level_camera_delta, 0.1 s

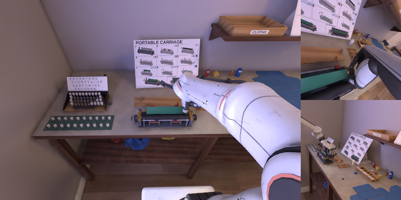R 196 568 501, -1 100 2, 63 -1 78, 0, tips 22 57 151, 27 72 153, 9 62 95, -14 57 85, -30 58 77. Base. Camera 628, 0 71 71, 100 0 0

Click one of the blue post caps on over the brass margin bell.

R502518495497500500500t503500504i500502505m500500510r499500508l500498508 B500500500
